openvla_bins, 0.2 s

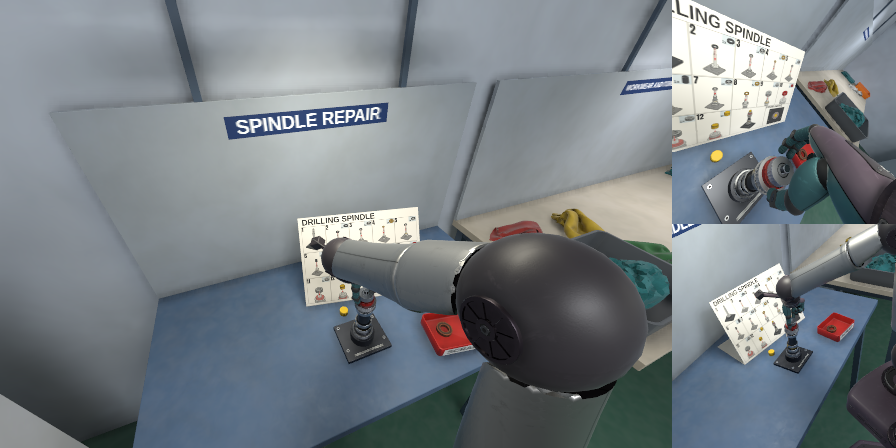R 78 180 703, -1 81 58, 70 -41 58, 51, tips 15 14 124, 24 80 126, 6 80 126, -10 40 65, -22 39 59. Base. Camera 765, 0 -81 -58

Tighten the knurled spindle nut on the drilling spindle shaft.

129 128 128 127 75 90 136 128 128 128 128 128 128 128 128 128 128 128 128 128 128 128 128 128 128
